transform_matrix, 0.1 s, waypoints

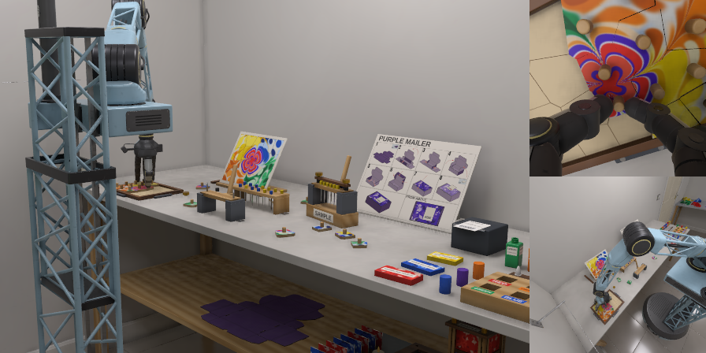R 466 598 39, 0 0 -100, 37 93 0, 11, tips 0 -17 176, 30 95 176, 0 17 178, -30 95 176. Camera -823 -1824 583, 61 77 -19, 79 -62 0
matrix: -0.930 0.367 -0.001 0.466 0.367 0.930 0.002 0.598 0.001 0.002 -1.000 0.039; gripper: 0.011; thumb: 0.000 -0.017 0.176; index: 0.030 0.095 0.176; middle: 0.000 0.017 0.178; ring: -0.030 0.095 0.176

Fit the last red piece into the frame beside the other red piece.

matrix: -0.927 0.374 0.000 0.465 0.374 0.927 0.004 0.598 0.002 0.003 -1.000 0.046; gripper: 0.018; thumb: 0.000 -0.022 0.176; index: 0.030 0.097 0.175; middle: 0.000 0.022 0.177; ring: -0.030 0.097 0.175
